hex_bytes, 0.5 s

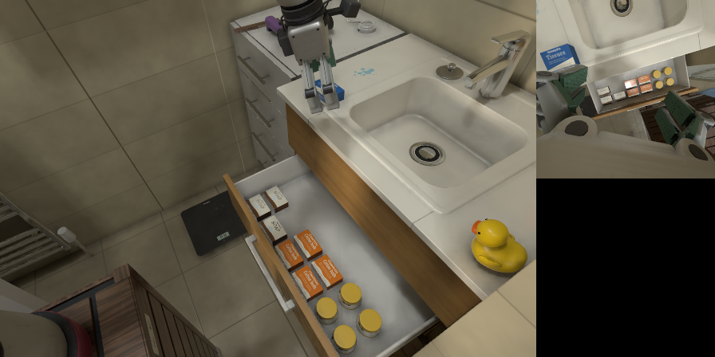R 70 362 517, 25 97 4, -8 6 -99, 112. Camera 916, -8 77 64, 99 11 0

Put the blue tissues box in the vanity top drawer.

7C92C8A9E8C78C13BE002
